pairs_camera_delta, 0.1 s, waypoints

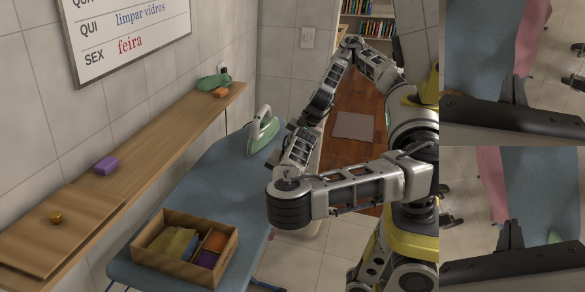R 247 20 1262, -41 82 40, -86 -49 13, 2. L 166 117 1097, -24 62 75, 86 50 -13, 2. Base. Camera 1653, -2 -87 -50

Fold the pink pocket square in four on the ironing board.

R: position x=-12 y=+4 z=+8 rotation rx=-0.4 ry=+0.3 rz=-0.3 grip=+2 | L: position x=-12 y=+5 z=+8 rotation rx=-0.3 ry=+0.5 rz=-0.6 grip=+2
